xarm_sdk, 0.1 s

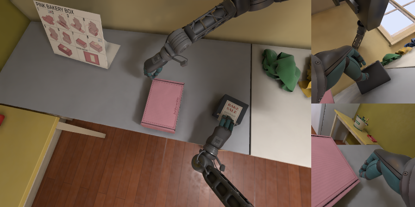R 676 -64 904, 16 8 -98, 86 47 18, 0, tips 15 41 124, 21 51 126, 4 50 125, -12 51 121. L 296 101 854, -31 -80 -51, 18 47 -86, 29, tips 15 -25 124, 21 -69 126, 4 -69 125, -13 -69 122. Base. Camera 541 273 1545, 14 -29 -95, -98 -18 -9
right.set_servo_cartesian([676.4, -64.2, 904.3, 169.7, 0.3, 118.5])
right.set_gripper_position(0)
right.move_thumb(14.7, 40.9, 124.4)
right.move_index(20.7, 51.2, 125.9)
right.move_middle(3.8, 49.6, 124.9)
right.move_ring(-12.5, 50.7, 121.4)
left.set_servo_cartesian([295.8, 100.8, 854.4, -120.5, 0.0, 158.7])
left.set_gripper_position(257)
left.move_thumb(15.2, -24.9, 124.3)
left.move_index(21.3, -68.8, 125.7)
left.move_middle(4.2, -69.1, 124.9)
left.move_ring(-12.9, -68.7, 121.8)
base.move(0.0, 0.0, 0.0)

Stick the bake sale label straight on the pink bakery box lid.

right.move_thumb(15.6, 44.0, 123.4)
right.move_index(21.0, 48.4, 125.0)
right.move_middle(3.9, 49.6, 124.4)
right.move_ring(-12.5, 50.6, 121.4)
left.set_gripper_position(177)
left.move_thumb(15.2, -29.9, 124.3)
left.move_index(21.3, -63.4, 125.6)
left.move_middle(4.2, -65.3, 125.7)
left.move_ring(-12.9, -63.3, 121.8)
base.move(0.2, 0.0, 0.0)
